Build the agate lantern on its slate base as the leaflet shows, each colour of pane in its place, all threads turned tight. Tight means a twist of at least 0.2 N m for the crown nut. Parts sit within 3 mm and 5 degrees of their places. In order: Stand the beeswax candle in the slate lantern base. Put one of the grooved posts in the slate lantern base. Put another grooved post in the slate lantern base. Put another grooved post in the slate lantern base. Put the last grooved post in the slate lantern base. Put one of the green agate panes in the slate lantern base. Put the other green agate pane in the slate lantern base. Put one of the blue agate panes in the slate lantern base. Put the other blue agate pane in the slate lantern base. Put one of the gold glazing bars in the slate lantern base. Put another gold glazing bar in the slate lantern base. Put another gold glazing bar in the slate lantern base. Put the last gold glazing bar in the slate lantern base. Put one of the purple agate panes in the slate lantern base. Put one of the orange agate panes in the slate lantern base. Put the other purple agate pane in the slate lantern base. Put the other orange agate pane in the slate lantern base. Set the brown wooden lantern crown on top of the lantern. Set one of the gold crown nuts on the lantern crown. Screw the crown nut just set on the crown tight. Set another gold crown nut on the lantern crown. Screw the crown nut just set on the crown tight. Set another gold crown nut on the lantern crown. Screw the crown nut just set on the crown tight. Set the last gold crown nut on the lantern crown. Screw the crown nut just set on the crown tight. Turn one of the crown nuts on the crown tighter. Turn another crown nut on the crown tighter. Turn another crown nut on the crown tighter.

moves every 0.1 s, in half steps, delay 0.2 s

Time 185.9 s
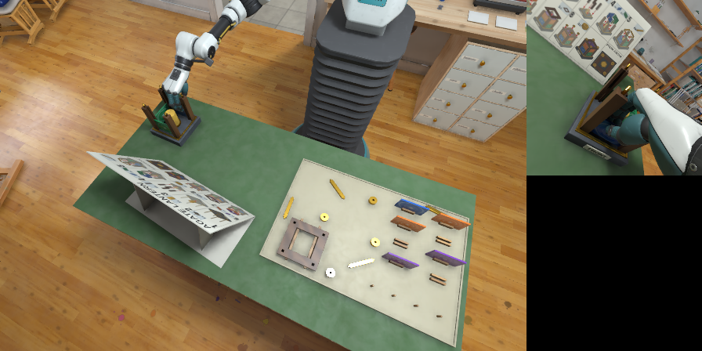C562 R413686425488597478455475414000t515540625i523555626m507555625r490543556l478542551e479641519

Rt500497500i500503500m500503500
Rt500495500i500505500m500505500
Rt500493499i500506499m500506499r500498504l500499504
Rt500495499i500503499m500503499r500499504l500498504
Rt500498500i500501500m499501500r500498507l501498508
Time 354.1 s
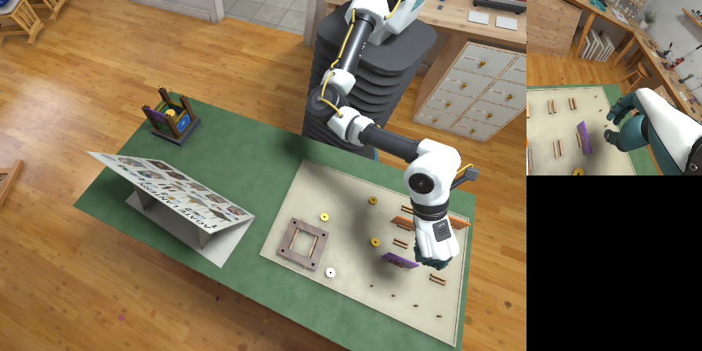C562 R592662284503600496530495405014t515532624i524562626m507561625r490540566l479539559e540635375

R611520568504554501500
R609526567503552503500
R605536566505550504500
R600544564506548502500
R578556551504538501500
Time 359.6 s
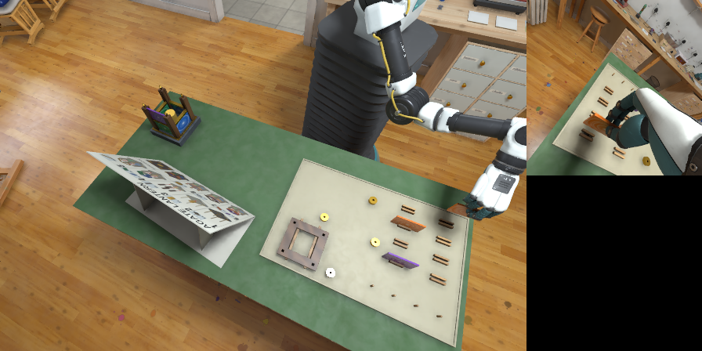C562 R635671311500600500457500410000t515539624i524554625m507555625r490543555l478542551e606658394

R499466502
R499486504
hold
hold
B500500498
B500500493
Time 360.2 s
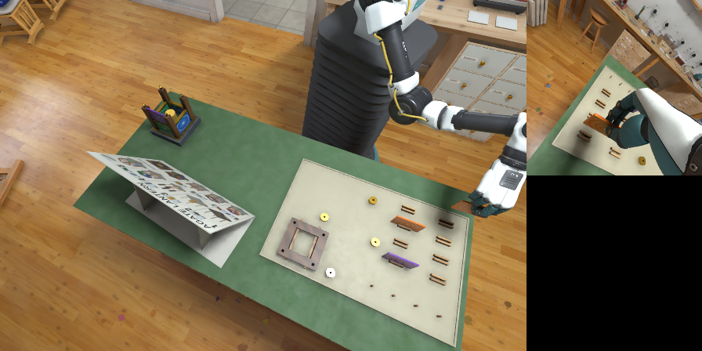C562 R636666311500600500457500410000t515539624i524554625m507555625r490543555l478542551e608656393

B500499485
B499499476
B498499468
B498498460
B499498452
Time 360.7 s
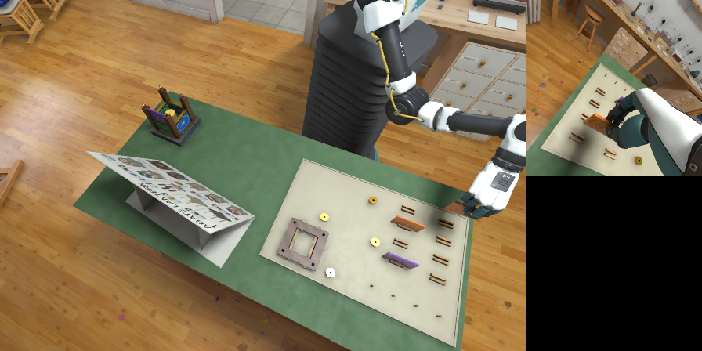C562 R628666310500600500454500411000t515539624i524554625m507555625r490543555l478542551e604656392

B498498446
B498497440
B498497435
B497497429
B497497426
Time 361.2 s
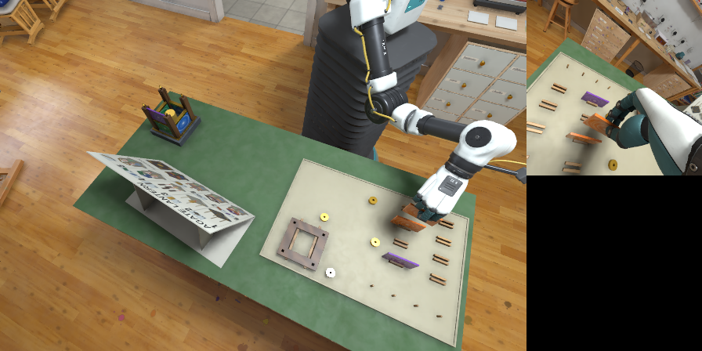C562 R596666308500600500438500421000t515539624i524554625m507555625r490543555l478542551e587656394

R501494504t503512496m499494497 B497497423
B497497419
B497496418
B497496416
B497497418
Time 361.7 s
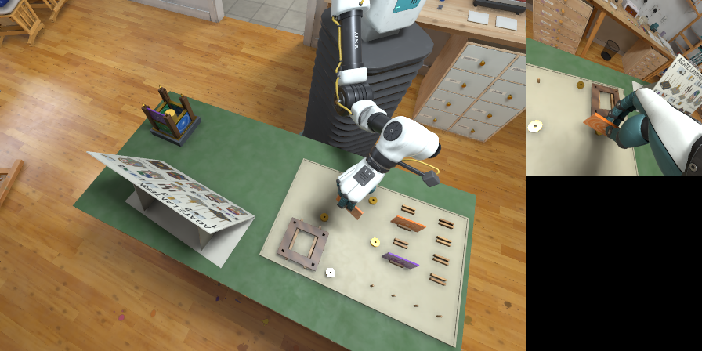C562 R547666317500600500419500442000t516539624i524554625m507554625r490543555l478542551e563656401

B497497417
B497497420
B497497422
B497497425
B498497430
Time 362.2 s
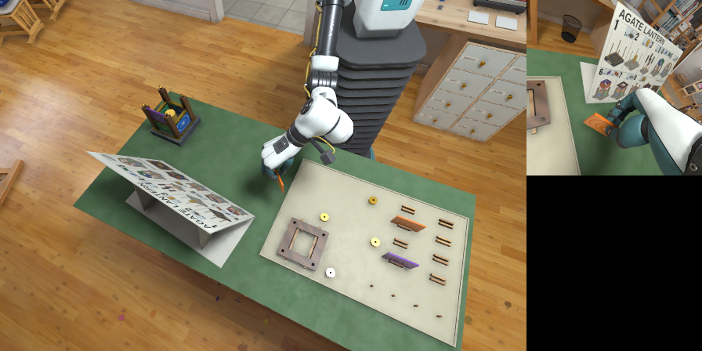C562 R499666341500600500405500470000t516539624i524554625m507554625r490543555l478542551e540656417

B498497434
B498497442
B498498447
B498498453
B499498461
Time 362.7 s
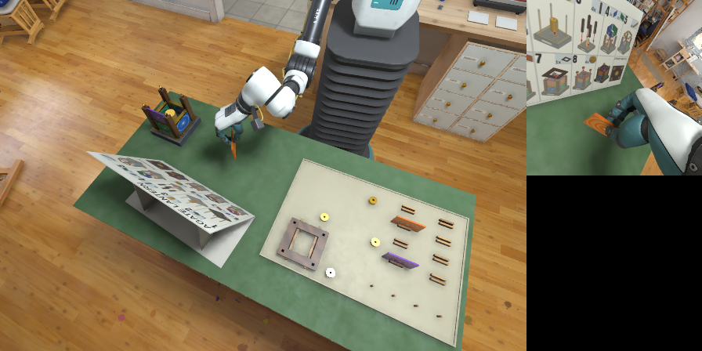C562 R466666372500600500400500495000t516539624i524554625m507554625r490543555l478542551e525656435

B499499469
B499499477
B499499484
hold
hold
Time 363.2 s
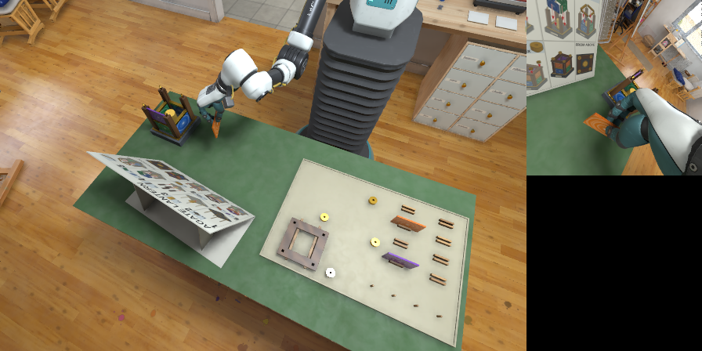C562 R452666392500600500400500509000t516539624i524554625m507554625r490543555l478542551e519656446

hold
hold
Rt501511496
hold
hold
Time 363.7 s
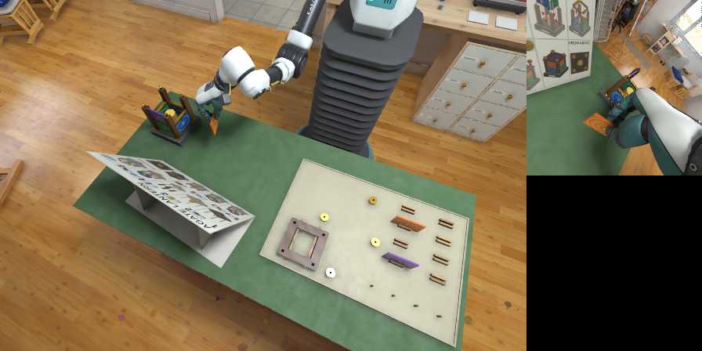C562 R451666394500600500401500510000t516539624i524554625m507554625r490543555l478542551e519656447

R493468508500492500500
R480442519502482501500
R458426535501464502500
R439426550503448503500
R429434560505438504500
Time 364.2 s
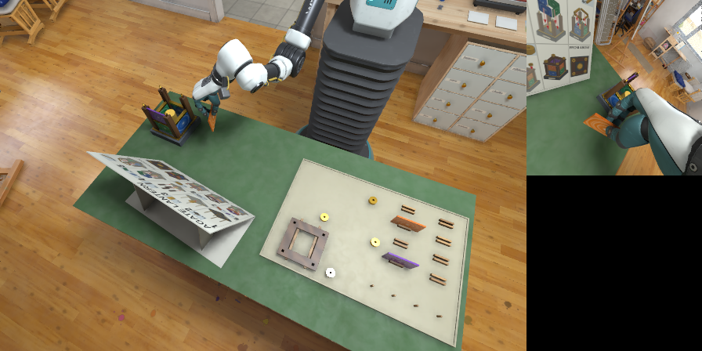C562 R449660395500600501400500504000t515539624i524554625m507554625r490543555l478542551e515655448

R427444561505436504500
R429456560503438505500
R431464560501438504500
R431474560501438504500
R432486559501440504500
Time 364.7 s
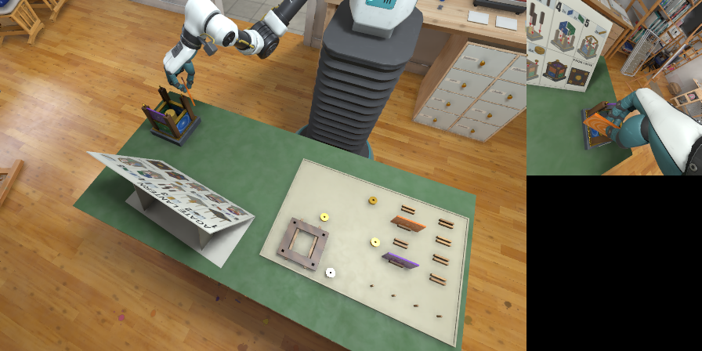C562 R430645410495600504412498453000t515539624i524554625m507554625r490543555l478542551e491647470

R437508554501444504500
R446528546499452504500
R466540529498472501500
R488546513498490501500
R501542502
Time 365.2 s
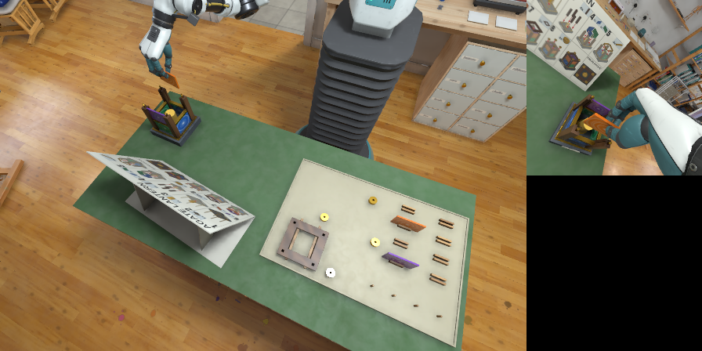C562 R412646424490599502448496414000t515539624i524554625m507554625r490543555l478542551e476630500

R502528499
R502514501
hold
hold
hold
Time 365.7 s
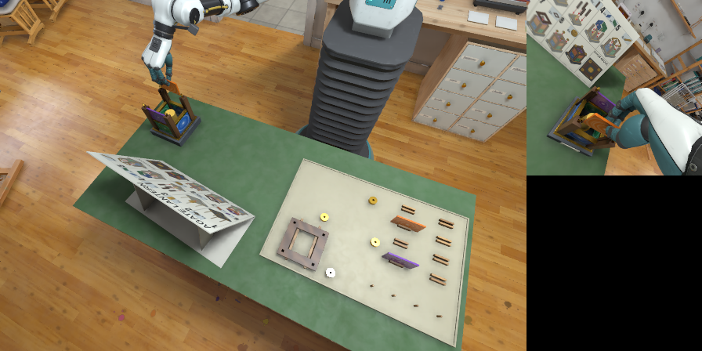C562 R410655426489599500452495412000t515539624i524554625m507554625r490543555l478542551e477631504

hold
hold
R504496499500498500500
R504498499
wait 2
R502500501
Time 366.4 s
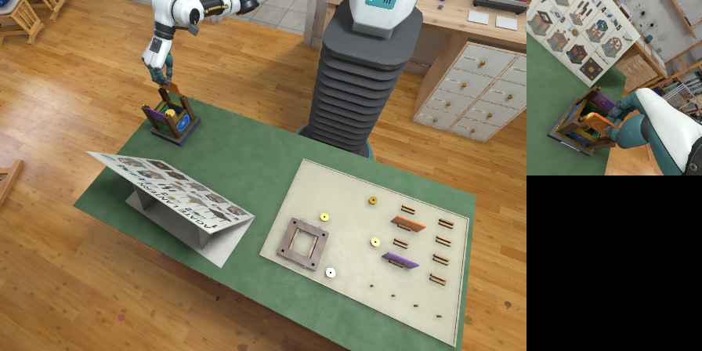C562 R410655426489599500453495412000t515539624i524554625m507554625r490543555l478542551e477631504

R502504501
R504502499
R507500498
R504498501497500497500
R499500504496500493500
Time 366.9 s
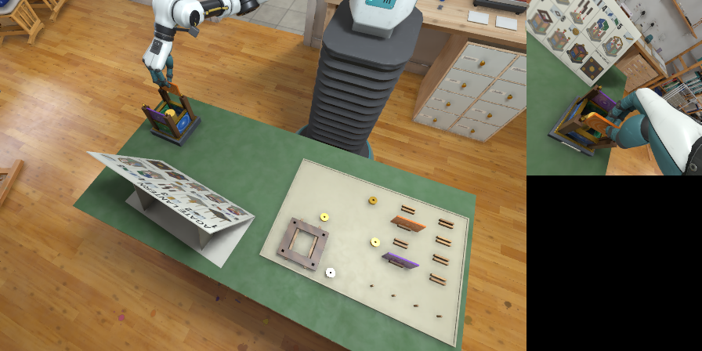C562 R410657426490599500453495412000t515539624i524554625m507554625r490543555l478542551e477632504

R497502503497500491500
R499502502496500493500
R501500502
hold
hold
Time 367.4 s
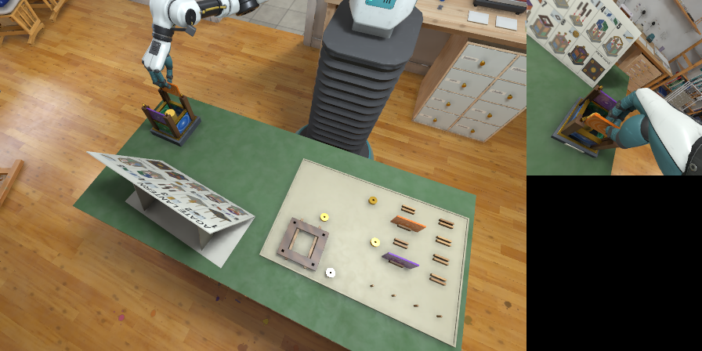C562 R410658426495600497453496412000t515539624i524554625m507554625r490543555l478542551e477631504

hold
hold
R502514501
R502534501499500498500
R504550501
R504550501
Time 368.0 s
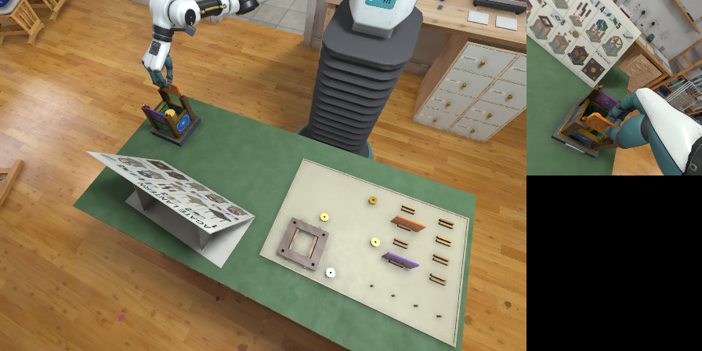C562 R409659426495600497453495412000t515539624i524554625m507554625r490543555l478542551e477632504

R504536501
R504518501
R504504499
hold
hold
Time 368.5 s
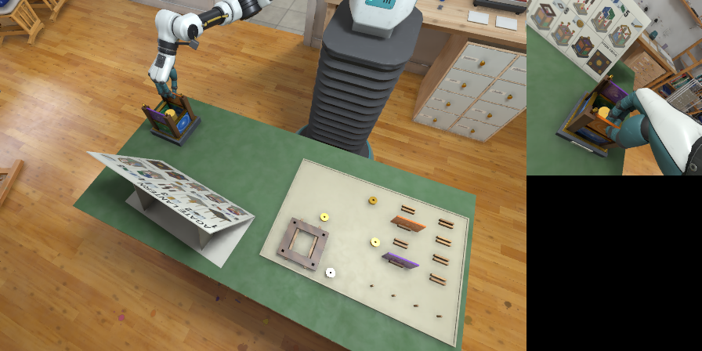C562 R409671426497600497453495412000t515539624i524554625m507554625r490543555l478542551e479636504

hold
R504496501t502509498i499496499m499495498
Rt501503499i500499499m500498499
Rt500499500i500501500m500501500
Rt500497500i500503500m500503500
Rt500496500i500504500m500504500
R502496501
Ri500504500m500503500r500498502l500499502
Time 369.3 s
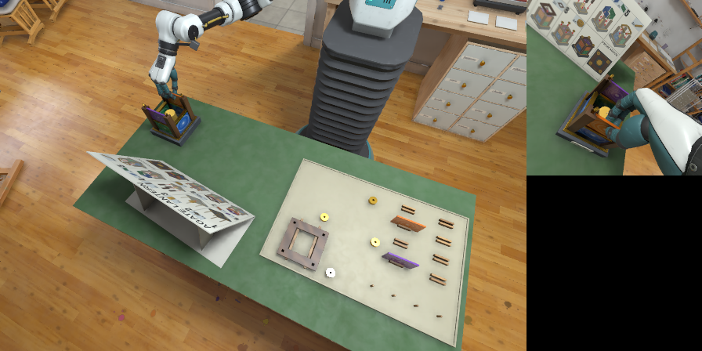C562 R410671426497600497453495412004t515537624i524556625m507556625r490543555l478542551e479636504

Rr500499504l500499503
R504490501r500498507l501498506
R504460501r500499506l501500504
R502428501t500499500r500499503l501500502
R502416501r500500502l500500502
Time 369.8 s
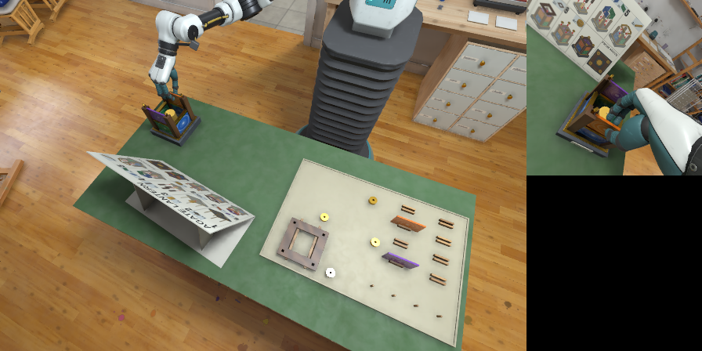C562 R410671426497600497453495412011t515534624i524560625m506560625r490542559l478540554e479636504

R504426501r500500502
R504454501
Rr500500502l500500502
hold
hold
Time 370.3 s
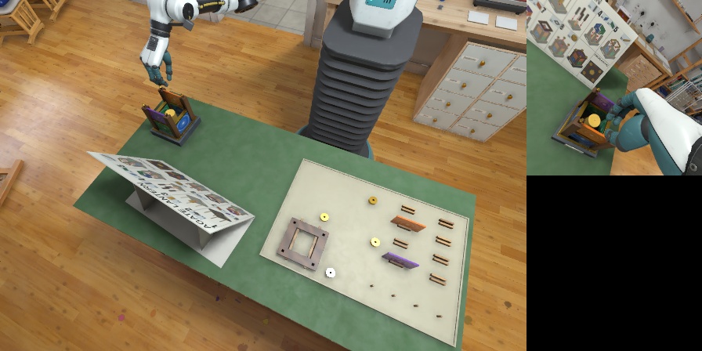C562 R409654426496600497453495412012t515533624i524561625m506560625r490541564l478540558e476629504

Rr500499501
Rl501499501
B500500504
B500500511
B501501518
R502496499 B501501526
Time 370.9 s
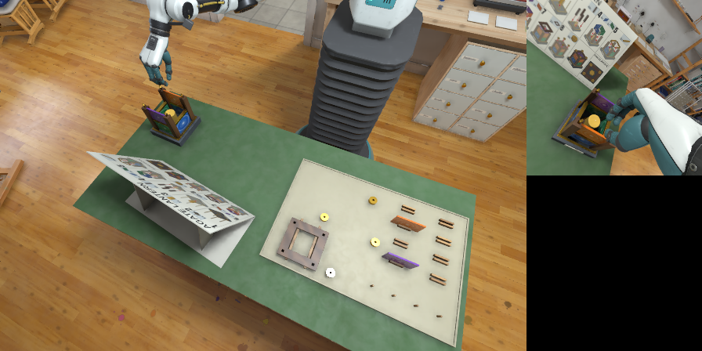C562 R410654425497600496453495412012t515533624i524561625m506560625r490540566l479539560e476629503

B501501533
B501502540
B501502547
B502502555
B502502559
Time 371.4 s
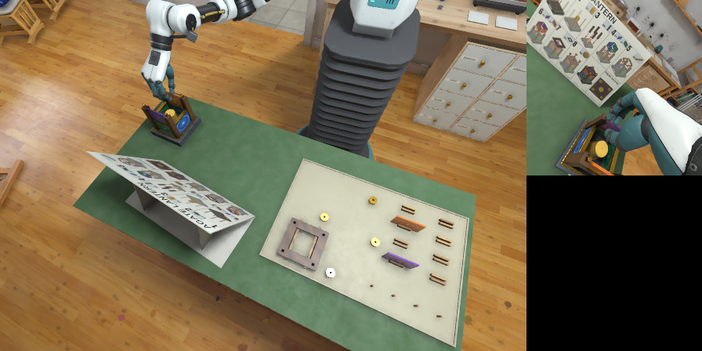C562 R417654405497600496463495407012t515533624i524561625m506560625r490540566l479539560e474629490

B502502564
B502503570
B502503573
B502503577
B502503579
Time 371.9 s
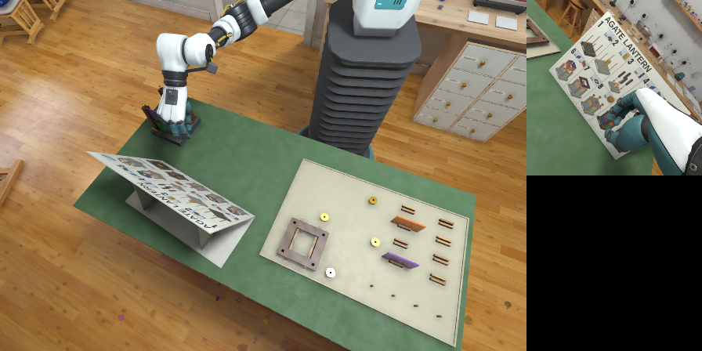C562 R439654365498600496485495401012t515533624i524561625m506560625r490540566l479539560e476629461

B502503583
B502503584
B502503583
B503503583
B503503583
